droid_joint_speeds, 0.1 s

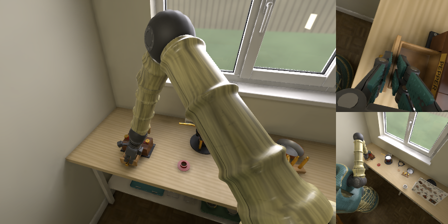R joints 123 -14 17 103 55 -9 81, 708 101 58, 15 31 -94, 91 -42 0, 12. Torso joints 769. Base. Camera 136 -16 783, 79 -15 -59, -18 -98 0

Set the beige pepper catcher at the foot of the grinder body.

[-0.01, 0.02, 0.02, -0.02, 0.05, 0.12, 0.03, 0.93, 0.000, 0.000, 0.000, 0.00]
